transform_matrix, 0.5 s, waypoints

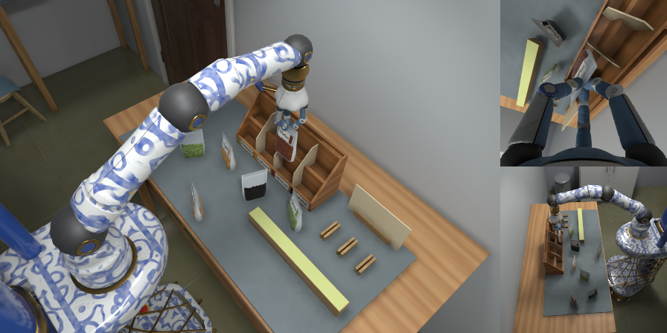R 661 -34 280, -1 1 -100, 100 -8 -1, 0, tips 0 -9 147, 5 4 146, -6 4 146. Base. Camera 65 -529 1078, 41 45 -79, 74 -67 0
matrix: 0.075 0.997 -0.008 0.661 0.997 -0.075 0.006 -0.034 0.005 -0.008 -1.000 0.280; gripper: 0.000; thumb: 0.000 -0.009 0.147; index: 0.005 0.004 0.146; middle: -0.006 0.004 0.146
base: 0.000 0.000 0.000

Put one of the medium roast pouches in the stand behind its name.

matrix: 0.067 0.998 -0.001 0.668 0.998 -0.067 -0.004 -0.040 -0.004 0.000 -1.000 0.279; thumb: 0.000 0.001 0.141; index: -0.009 -0.005 0.137; middle: 0.006 -0.004 0.137
